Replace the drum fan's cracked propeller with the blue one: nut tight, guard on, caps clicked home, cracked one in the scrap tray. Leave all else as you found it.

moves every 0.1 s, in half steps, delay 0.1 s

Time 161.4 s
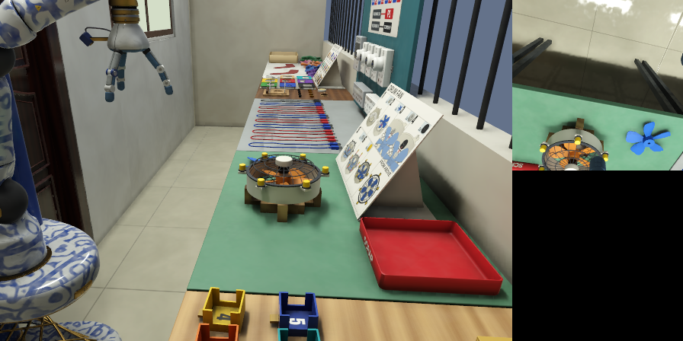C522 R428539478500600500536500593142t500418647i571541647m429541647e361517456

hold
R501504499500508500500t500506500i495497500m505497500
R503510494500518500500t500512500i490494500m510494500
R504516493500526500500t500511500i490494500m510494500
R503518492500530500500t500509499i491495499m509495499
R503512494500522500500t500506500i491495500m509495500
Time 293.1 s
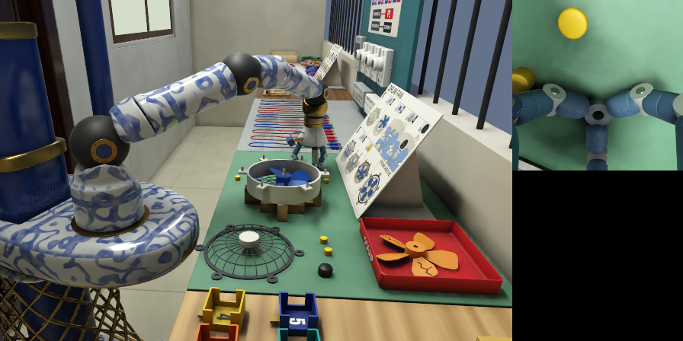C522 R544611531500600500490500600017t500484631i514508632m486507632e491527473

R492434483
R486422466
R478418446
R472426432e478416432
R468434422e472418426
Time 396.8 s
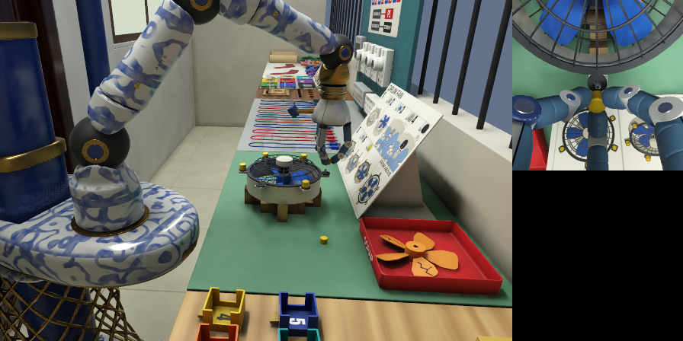C522 R545578471501600500558500581011t500486646i511506646m489506646e473489443

R496510501
R499512501
R500512500
R500512500
R500510500
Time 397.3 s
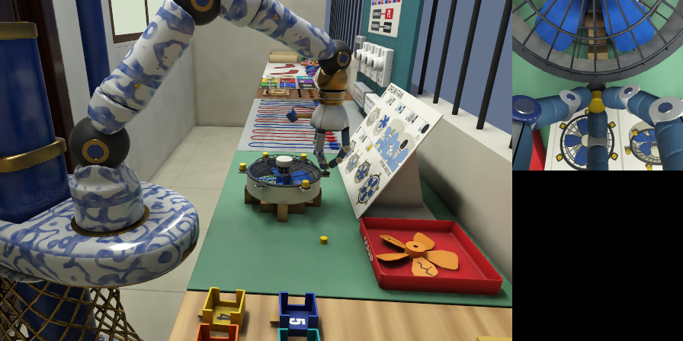C522 R545582471501600500558500581011t500486646i511506646m489506646e473490444

R500510500
R500512500
R499512499
R499512499
R500514500
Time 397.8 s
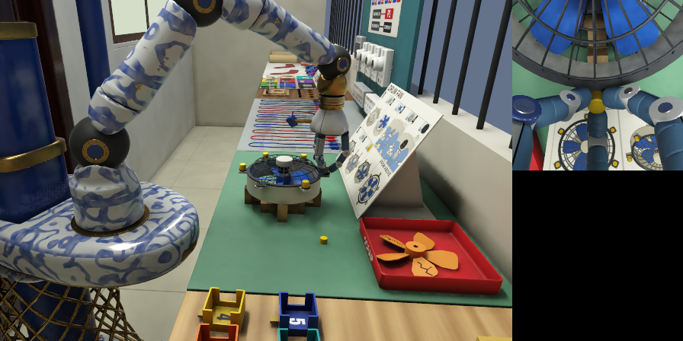C522 R545584471501600500558499581011t500486645i511506645m489506646e474490444

hold
hold
R500504500t500506498i492495496m507495496
R500500500t500501499i498499499m502499499
Rt500499500i501500500m499500500
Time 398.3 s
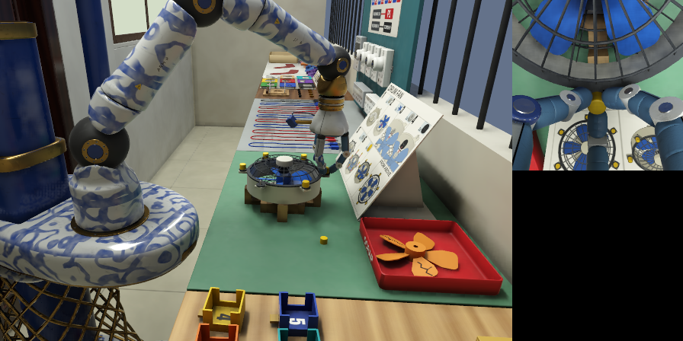C522 R545584471501600500558500581012t500486646i512506645m488506646e474490444

Ri501501500m499501500
Rt500499500i502501500m498501500
Rt500498500i502501500m498502500
Rt500496500i503502500m497502500
Rt500496500i502501500
Rt500496500m499501500
R500496500
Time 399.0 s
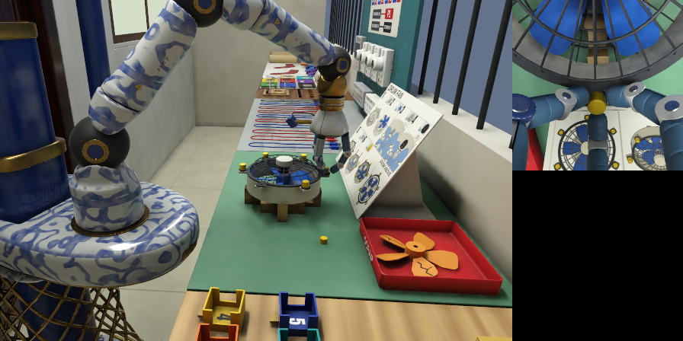C522 R545584471501600500558500581020t500482645i515509646m484509646e474490444

R500474500t500497501
R499452496t500498502i500500501
R496450479t500501502
R493458456t500503501
R491476425t500503499i496498499m504497499
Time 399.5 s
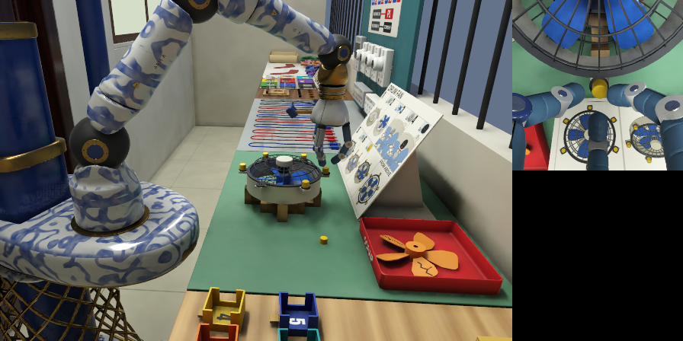C522 R544576468501600500558499581022t500480647i516509646m484509646e470487441

R487494401t500502500i500501500m500500501
R485516391i501501500
R485530394m498501501
R488544397
R488554405499498501500
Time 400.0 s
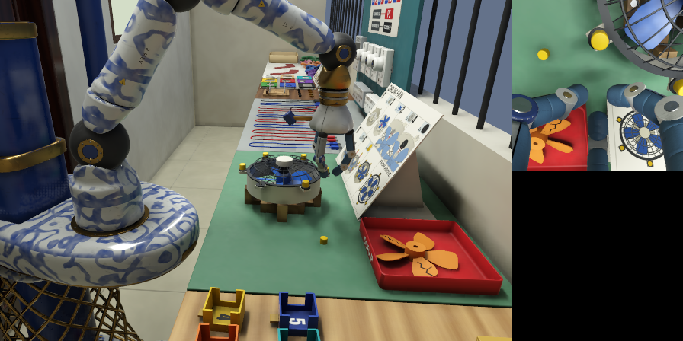C522 R541578442501600500558499581020t500482647i516509646m485509647e466484431

R489568424
R492578441
R496572465
R497554486
R497530497
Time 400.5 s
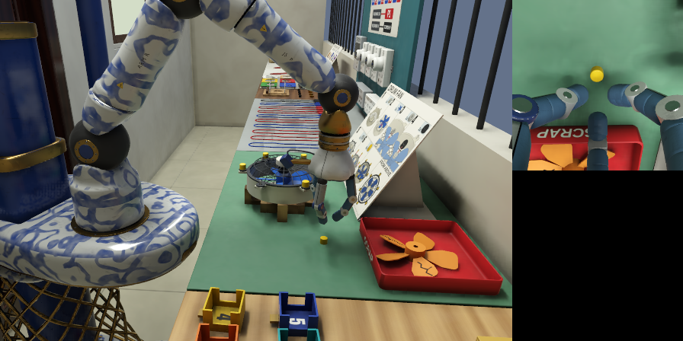C522 R539596427500600500557500582020t500482647i516509646m484509647e472488426

hold
hold
hold
R500520503
R500540503
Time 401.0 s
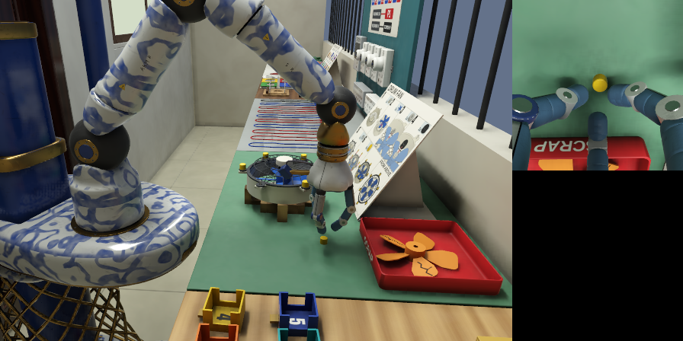C522 R539600426500600500557500582020t500482647i516509646m484509647e473489426

R499542501501502501500
R500530500
R500516500500500500500
hold
hold
